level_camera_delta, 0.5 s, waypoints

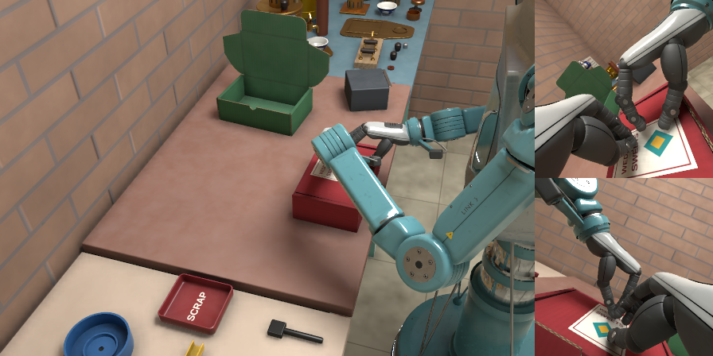R 162 755 963, -64 76 -15, -76 -57 31, 16, tips 15 31 125, 21 62 125, 4 62 125. L 112 758 961, 0 97 26, 0 26 -97, 0, tips 14 -48 121, 22 -50 125, 5 -50 124. Base. Camera 849, -3 64 77, 100 5 0

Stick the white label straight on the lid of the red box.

R500511500500500500502t499498500i500500500 L500511500500500500500t504480489i498517492m500506496 B500500500
